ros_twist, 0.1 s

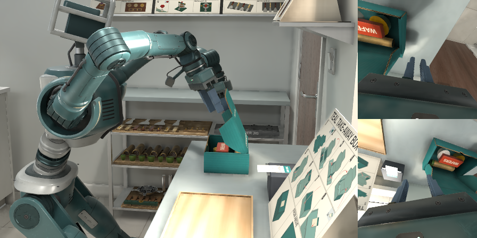R 471 -158 220, 45 5 -89, -40 90 -15, 48. L 526 179 141, 35 -2 -94, 9 100 1, 15. Base. Camera 447 -1511 476, -6 98 -21, 100 6 0

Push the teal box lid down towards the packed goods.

right_twist: {linear: {x: 0.060, y: 0.095, z: 0.120}, angular: {x: -0.32, y: 0.32, z: 1.04}}
right_gripper: {position: 0.048}
left_twist: {linear: {x: 0.170, y: -0.061, z: -0.037}, angular: {x: -0.05, y: 0.70, z: 0.10}}
left_gripper: {position: 0.054}
cmd_vel: {linear: {x: 0.000, y: 0.000}, angular: {z: 0.00}}
